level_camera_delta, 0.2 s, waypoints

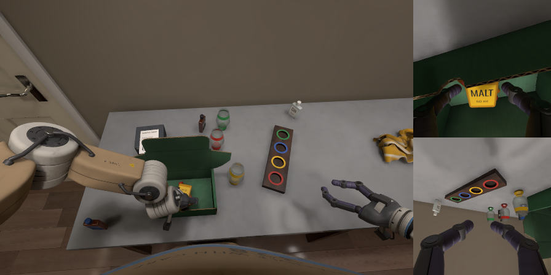R 361 535 209, -39 58 71, -88 0 -48, 26, tips 0 -22 146, 0 21 147. L -90 688 231, 7 93 37, -98 0 19, 63, tips 0 39 146, 0 -41 146. Base. Head -4 54. Camera 1586, 0 81 59, 100 0 0

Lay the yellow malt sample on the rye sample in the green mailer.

R500500500499501501500t500500500i500500499 L499488495501500500498t500501500i500502500 B500500501 E498498
